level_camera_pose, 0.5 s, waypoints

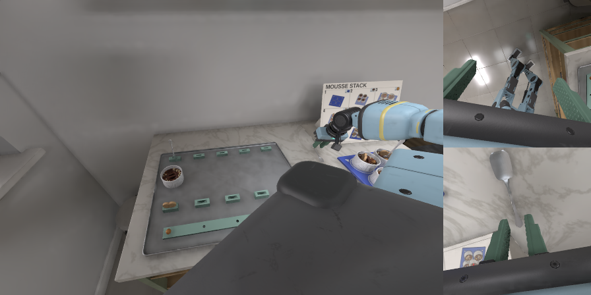R 470 499 570, 3 94 35, -100 1 6, 22. L -395 202 -126, 0 100 -1, 36 1 93, 110. Base. Head -39 42. Camera 537, 0 67 74, 100 0 0
R618625393503594535400501506022 L401550219500600499536501593110 B500500500 E500500

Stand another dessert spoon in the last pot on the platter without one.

R618630393503594535400501506022 L401551218
